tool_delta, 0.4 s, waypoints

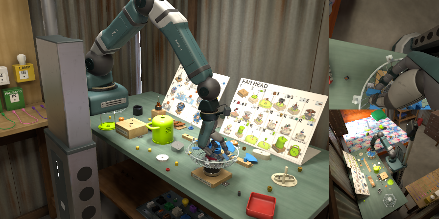R 197 490 911, 65 76 5, -74 65 -15, 1, tips 19 30 126, 21 53 124, 5 40 64. Base. Camera 615, 0 33 94, 100 0 0

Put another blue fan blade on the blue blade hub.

R500460448502501499499t501505499i500496498m500499500
